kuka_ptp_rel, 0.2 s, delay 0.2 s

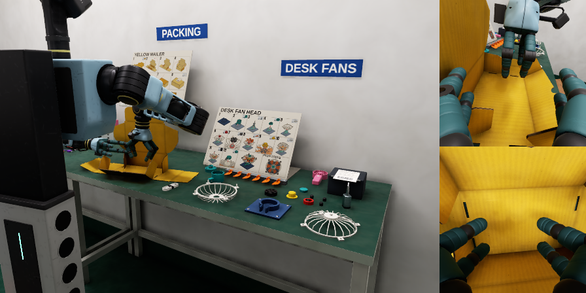R joints 58 26 -75 103 65 -91 -18, 404 -28 74, -3 10 -100, 0 100 10, 56, tips 18 -37 122, 19 35 121, -19 40 124, -19 -38 122. L joints 17 47 -43 90 140 -61 -5, 411 86 102, -1 -100 -9, -99 -1 16, 112, tips 19 66 131, 19 -66 131, -19 -62 132, -19 66 131. Torso joints 716. Base. Camera -736 -784 455, 92 32 -24, 33 -94 0

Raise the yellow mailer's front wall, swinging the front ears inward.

R: PTP_REL {A1 -6.26, A2 8.07, A3 4.66, A4 7.16, A5 4.88, A6 7.05, A7 -1.50}
R: GRIP(43.1)
R: SET_thumb({thumb_x 0.3, thumb_y 7.3, thumb_z -5.7})
R: SET_index({index_x 0.0, index_y -7.7, index_z -6.0})
R: SET_middle({middle_x 0.0, middle_y -8.6, middle_z -6.4})
R: SET_ring({ring_x 0.0, ring_y 8.1, ring_z -6.2})
L: SET_middle({middle_x 0.0, middle_y -1.3, middle_z -1.2})
